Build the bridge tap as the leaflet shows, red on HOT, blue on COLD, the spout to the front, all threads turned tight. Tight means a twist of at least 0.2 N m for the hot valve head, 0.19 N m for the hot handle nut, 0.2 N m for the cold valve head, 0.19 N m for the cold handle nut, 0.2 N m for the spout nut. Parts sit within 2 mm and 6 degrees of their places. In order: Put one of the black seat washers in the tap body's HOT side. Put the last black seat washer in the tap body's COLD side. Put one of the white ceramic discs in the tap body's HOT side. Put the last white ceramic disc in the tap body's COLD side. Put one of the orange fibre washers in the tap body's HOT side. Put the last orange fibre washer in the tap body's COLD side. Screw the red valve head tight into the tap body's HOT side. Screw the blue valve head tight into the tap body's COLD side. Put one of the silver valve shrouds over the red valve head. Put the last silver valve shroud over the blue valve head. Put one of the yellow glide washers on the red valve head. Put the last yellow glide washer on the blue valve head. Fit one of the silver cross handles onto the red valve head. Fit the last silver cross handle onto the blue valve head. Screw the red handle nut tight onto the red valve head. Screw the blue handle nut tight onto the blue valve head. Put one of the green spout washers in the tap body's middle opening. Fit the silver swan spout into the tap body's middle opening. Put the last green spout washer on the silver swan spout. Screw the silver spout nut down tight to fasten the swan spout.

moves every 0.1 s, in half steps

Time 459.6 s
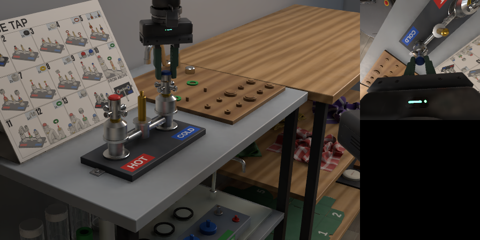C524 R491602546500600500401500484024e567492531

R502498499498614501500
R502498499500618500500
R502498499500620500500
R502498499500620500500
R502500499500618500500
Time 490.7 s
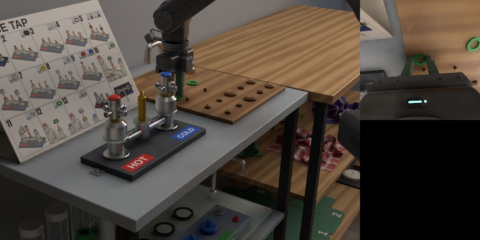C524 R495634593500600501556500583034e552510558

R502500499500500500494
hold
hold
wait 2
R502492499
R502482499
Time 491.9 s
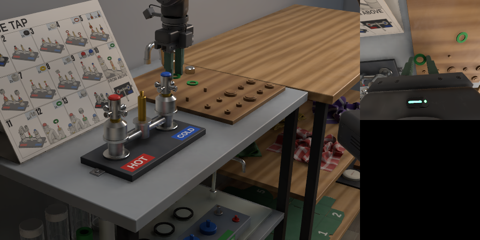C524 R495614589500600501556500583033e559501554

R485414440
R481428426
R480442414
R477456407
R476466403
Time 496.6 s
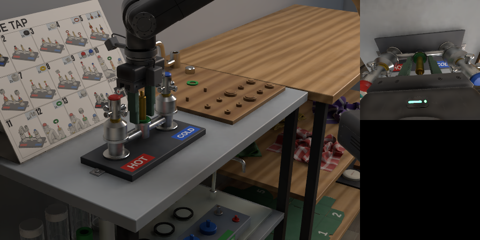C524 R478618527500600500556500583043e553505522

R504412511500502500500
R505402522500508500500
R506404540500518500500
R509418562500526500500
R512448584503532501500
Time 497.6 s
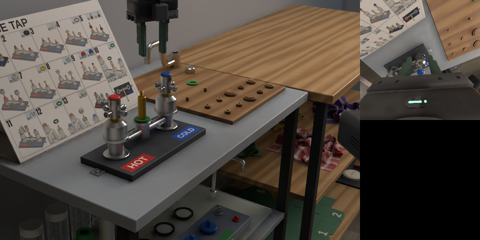C524 R483593564500600501587500549043e563495540

R515510608503536501500
R517510608503534501500
R516508606502534499500
R514508607502534499500
R517510608503534501500
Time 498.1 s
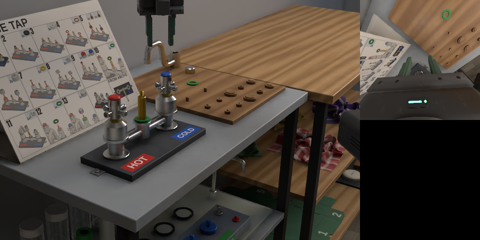C524 R486596594500600502598500518043e561499554

R517510608503534501500
R516508606503536501500
R516510606502536499500
R516508606502534499500
R514508607502534499500
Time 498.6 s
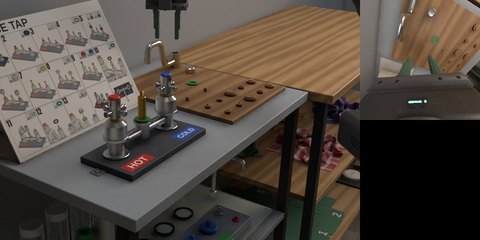C524 R490599620501600503599500488043e559507569

R516508604502534499500
R516510604503534501500
R516514604503536501500
R517522602502534499500
R516542591502530499500
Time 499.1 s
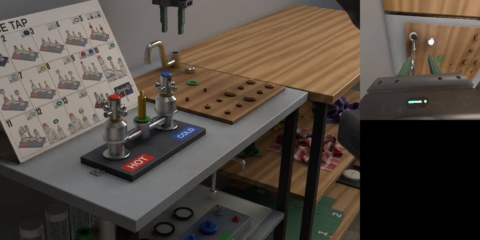C524 R494604652503600504589499453043e556523586

R512562574502524499500
R508568546
R504560520503504501500
R504532505
R502508499
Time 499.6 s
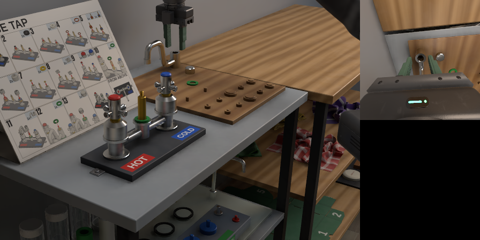C524 R495619664503600505582500443043e553536594

R501498497500500500500
hold
hold
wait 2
R503496497
hold
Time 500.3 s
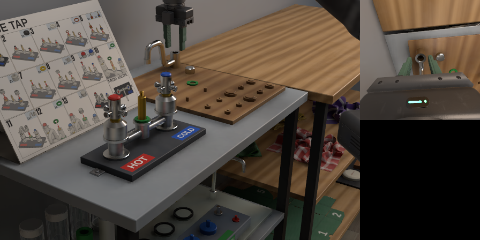C524 R495619664503600504582500443043e553536594

hold
hold
R503522497
R503548497
R504558499502500499500
R502552499
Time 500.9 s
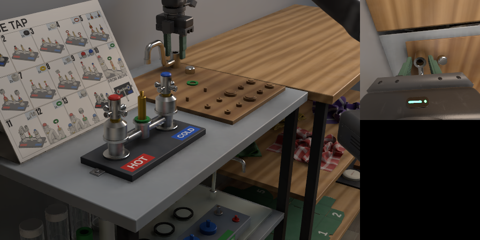C524 R495627664504600505583500443043e552540595

R501536497
R503520497
hold
R502498499
hold
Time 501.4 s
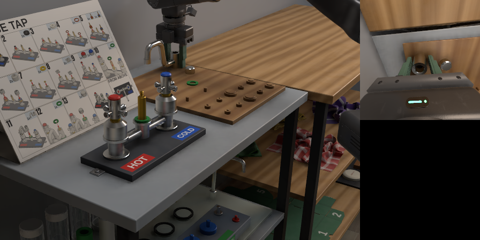C524 R495633663504600505583500443043e551542595

R502498499500500500460
R502498499500500500460
R502498499500500500460
hold
R503498497500500500460
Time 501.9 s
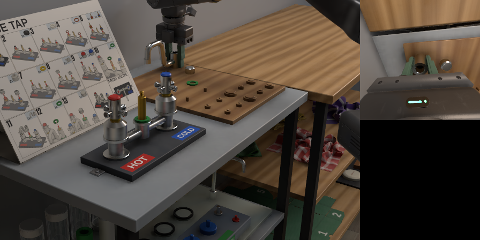C524 R495633664504600505583500443032e551543595

hold
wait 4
R503490497
R503480497
R502460499
R501446497
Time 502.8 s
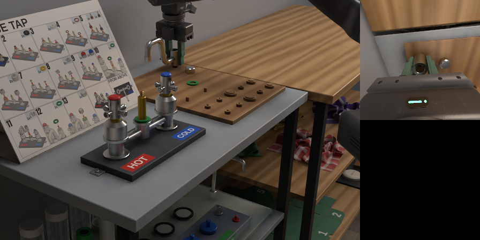C524 R495629664504600506583500444032e552540595

R503440495
R500438485498498501500
R497444457498488501500
R492454427499480503500
R490460407499472503500
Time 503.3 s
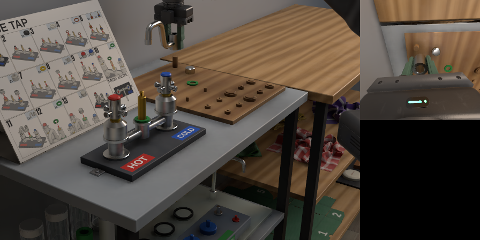C524 R495617657504600505586500449032e554527588

R490466400496466501500
R489470399496464501500
R489472397496466501500
R489472397498466501500
R489474397498464501500
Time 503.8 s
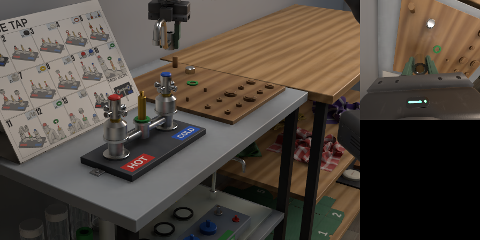C524 R491608628501600505598500481032e557511572

R489474397496464501500
R489476397496464499500
R489476397496464499500
R489476397496464501500
R489478397498466501500
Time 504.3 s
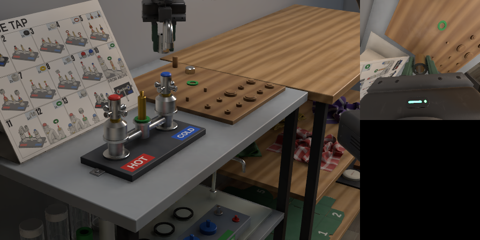C524 R488603602499600504599500513032e560501557

R489478397497466499500
R489478397497464499500
R489478397496464499500
R489480397496464499500
R489482397497464499500
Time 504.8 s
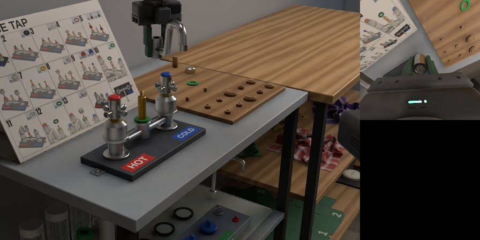C524 R484597571498600502588500548032e562496543

R489484397497464499500
R489484397497466499500
R489486397497466499500
R489492397497464499500
R489500397497466499500
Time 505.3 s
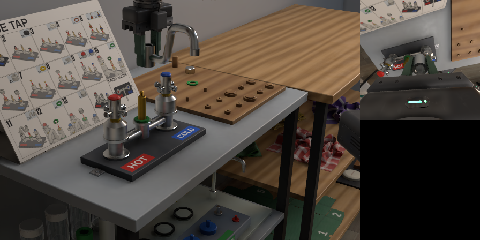C524 R480594543499600501567500575032e563495530

R490508402497470499500
R493522429497480499500
R496532461497488499500
R500522485
hold
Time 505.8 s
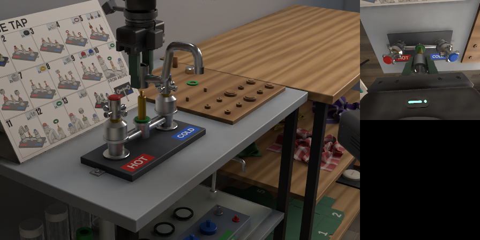C524 R478600527500600500553500585032e560498522

hold
hold
R503498501
hold
R503500501
R501500504
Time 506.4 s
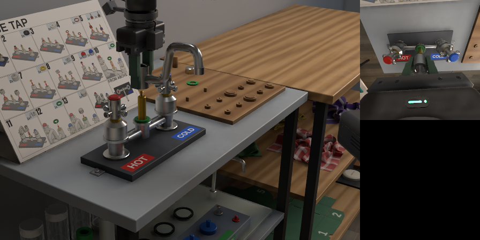C524 R478601527499600500553500585032e560498522

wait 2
R504496501499500498500
hold
R502498499
R502504499
R503514501
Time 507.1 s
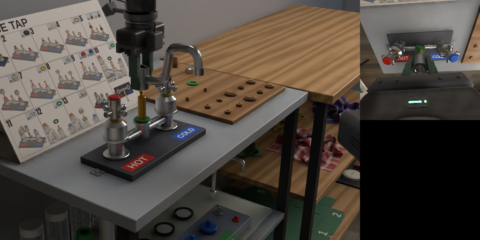C524 R478601527500600500553500585032e560498523

R503526501
R503532501
R502534499
R503538501
R503548501
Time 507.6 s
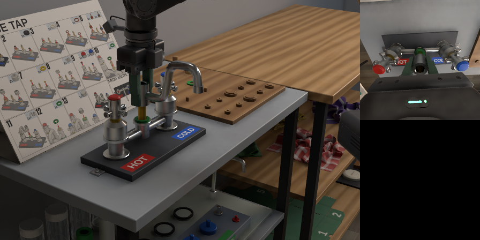C524 R478612527500600500553500585032e556502522

R503546501
R502532499
R502520499500500500510
R503506501500500500509
R504498501
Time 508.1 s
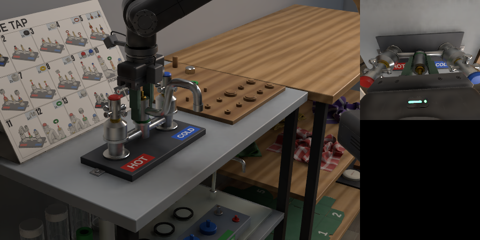C524 R478619527499600500553500585033e553505521

hold
hold
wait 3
R501500502500500500460
hold
hold
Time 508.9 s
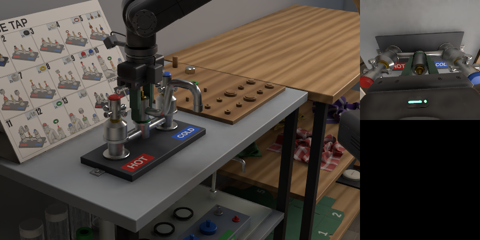C524 R478619527500600500553500585033e553505522

hold
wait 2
R503498501500498500500
R503498501500496500500
R503498501500496500510
R503498501500498500509
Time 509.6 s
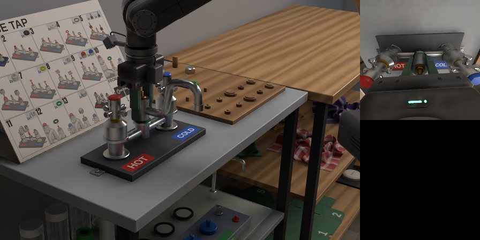C524 R478619527500600500551500586032e553505522

hold
hold
hold
R502498499
hold
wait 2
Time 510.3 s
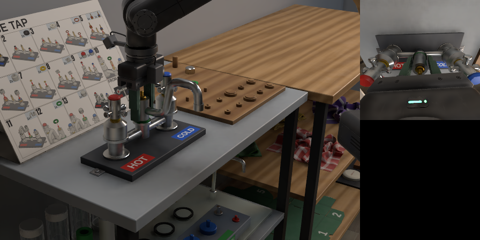C524 R478619527500600500551500586041e553505521

R503472501
R503444501
R501418504
R502404506
R507398517
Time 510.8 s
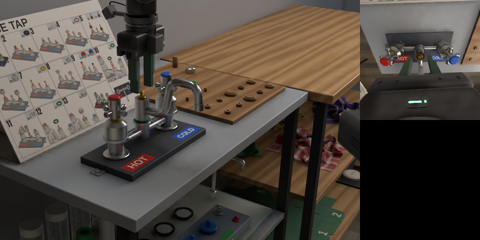C524 R478600528500600500551500586041e559499523

R511404530
R519432553500502500500
R523464574
R527500588499502498500
R531526591499502498504
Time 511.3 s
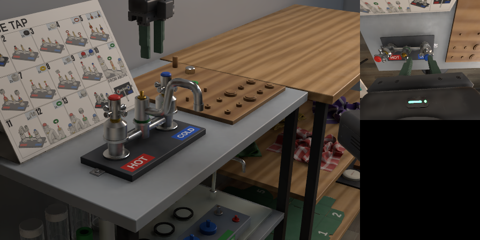C524 R484589546500600500552500585041e567492530

R531540593500502500500
R531540593
R531540593
R531540591502502499500
R531540591
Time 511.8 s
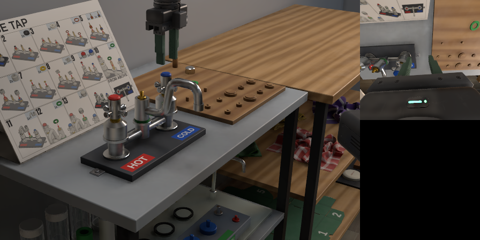C524 R491601571500600500553500585045e566493542

R531538591500502500500
R531538591
R531540591500502500500
R531540591
R531540591503502501500
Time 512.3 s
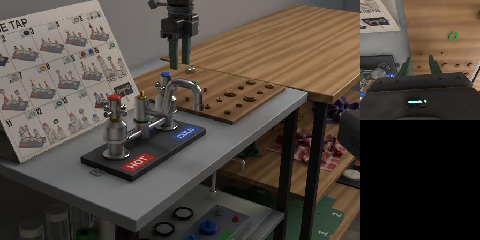C524 R499612596500600499555500584045e563498556

R531538591503502501500
R530538589500502500500
R530540589500502500500
R529542585
R523540568
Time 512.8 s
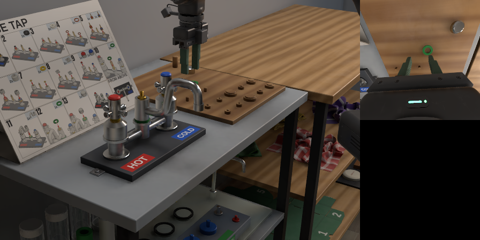C524 R507624620500600499556501583045e561506571

R517534547
R510518524
hold
hold
R501498497
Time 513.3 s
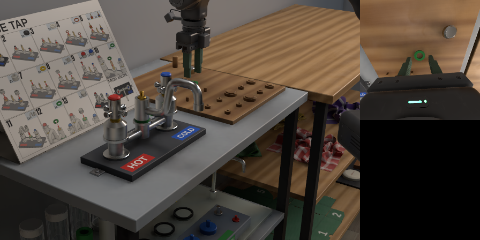C524 R508627625500600500556500583045e560510576

hold
hold
hold
R503496495
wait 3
R502520499
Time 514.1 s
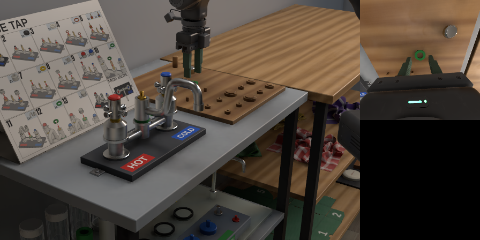C524 R508627625500600500556500583045e560509575

R502538499
R502534499
R502518499
hold
hold
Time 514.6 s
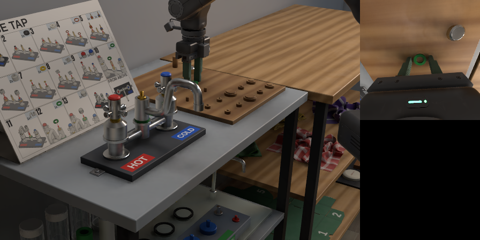C524 R508634625500600500556500583045e558513577

hold
R501500497500502500494
hold
hold
hold
R502500499500498500494
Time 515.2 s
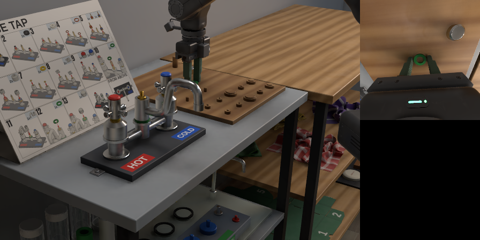C524 R508634625500600500557500582039e557513577

hold
R502500499500500500494
hold
hold
hold
R502492499501500502504
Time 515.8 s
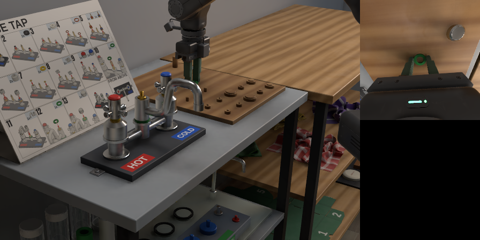C524 R508634625500600500556500583033e557513577

R501482497
R500466487500500500500
R496452474
R487440452
R478436429
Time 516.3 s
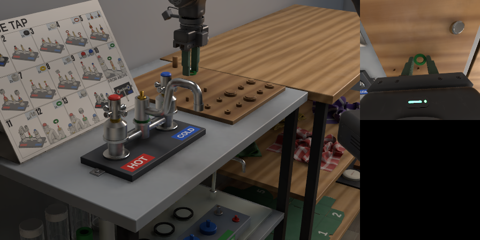C524 R506623617500600500556500583033e560507572

R475440413
R473448408
R473452406
R473456406
R472458404
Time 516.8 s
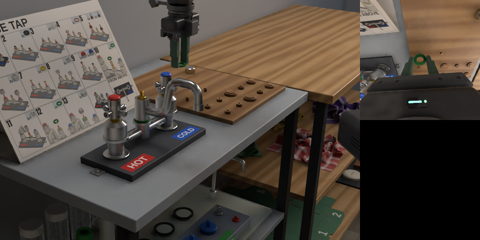C524 R498609592500600500556500583033e563498556

R472460402
R472460402
R472462404
R472462404
R472464404
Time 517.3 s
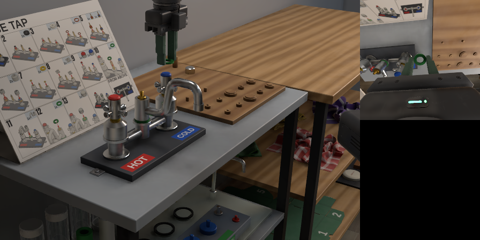C524 R490599565500600500556500583033e565493542

R472466402
R471468400
R471474400
R471482400
R472498404
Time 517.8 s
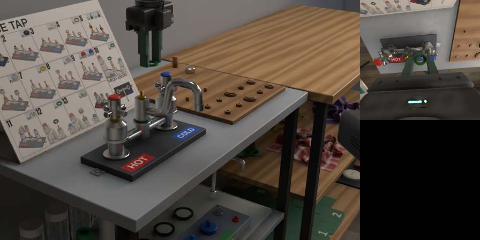C524 R481593538500600500556500583033e565493529

R475516412
R483536438
R492546469
R498532492
hold
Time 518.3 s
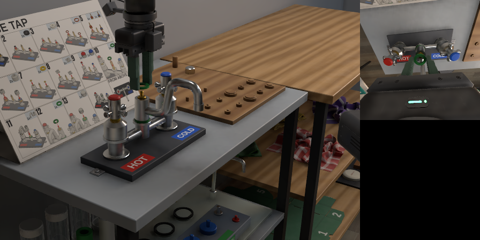C524 R478601526500600500556500583033e560498522

hold
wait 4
R503498503
hold
hold
hold
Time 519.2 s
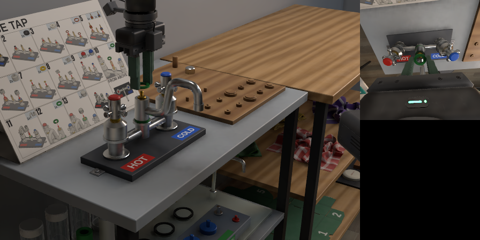C524 R478601527500600500556500583033e560498523

R501504502
R501510502
R501520502
R503528501
R503524501
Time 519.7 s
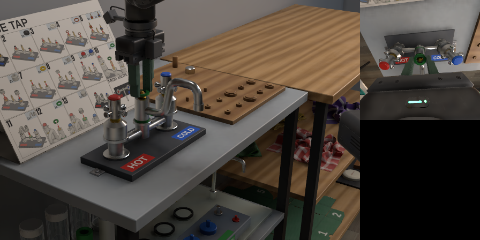C524 R478605527500600500556500583033e558500522

R502514499500500500510
hold
hold
hold
hold
R501500502
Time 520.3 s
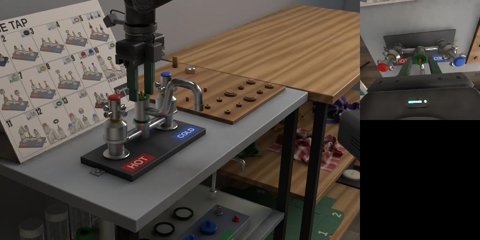C524 R478607527500600500556500583043e557501522

hold
hold
R503498501
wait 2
R504470505501496502500
R505442515501486502500
R513434548500464500500
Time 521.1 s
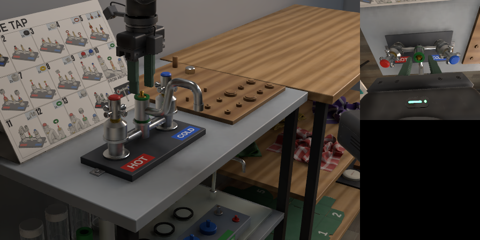C524 R478601528499600500552500585043e560498523

R522446583499442498500
R528468609500430500500
R529492621500424500500
R530512623500422500500
R530522623500422500500
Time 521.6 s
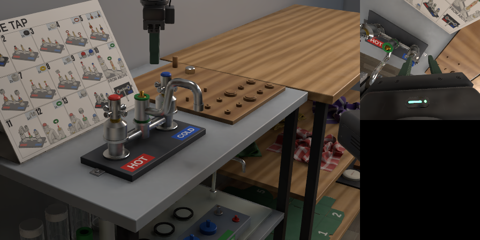C524 R485595557500600499491500600043e565494537

R531528620502422499500
R531532620502422499497
R531536618500422500497
R531536618501422502497
R531536618503422501497
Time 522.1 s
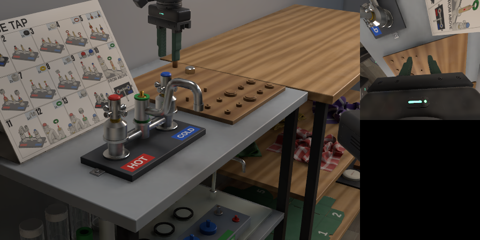C524 R492604590500600499426500568040e563497553

R531536618502422499500
R530538616500422500500
R530538616501422502500
R530538616503422501500
R530538616502422499500
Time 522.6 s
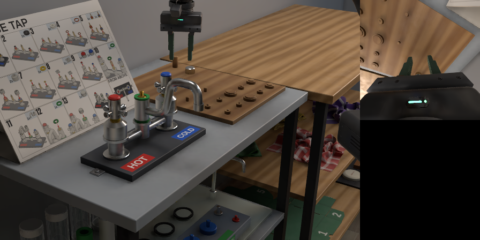C524 R500615622500600499400500501040e560507572

R529540614500422500500
R530540610501426502500
R525536588503440501500
R518528564503456501500
R510516531500476500500
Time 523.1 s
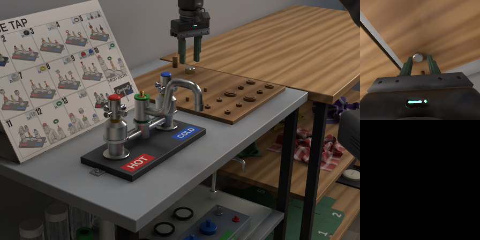C524 R506626649500600500417500444040e559520588

R505504509
hold
hold
hold
hold
R501496496
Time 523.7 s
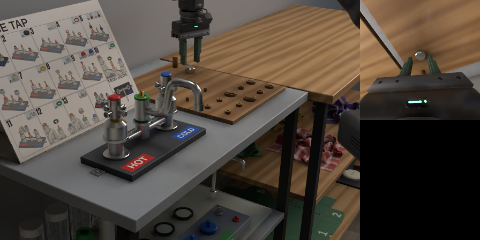C524 R507626650500600499419500442040e559521589

hold
hold
R503498497
hold
hold
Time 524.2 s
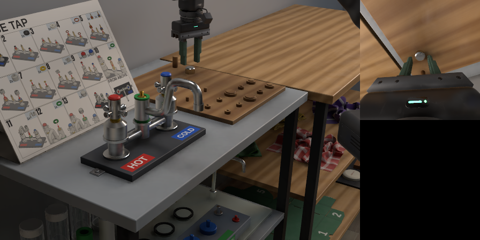C524 R507626649500600499419500442040e559521589

R502512499
R501526497503500501500
R503530497
R503522497
R504516499
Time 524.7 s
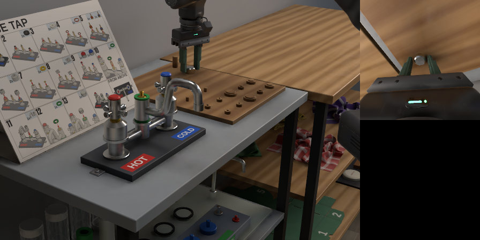C524 R507632649500600500419500442040e558523590

R502510499
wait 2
R501496497500500500460
hold
R502498499
hold
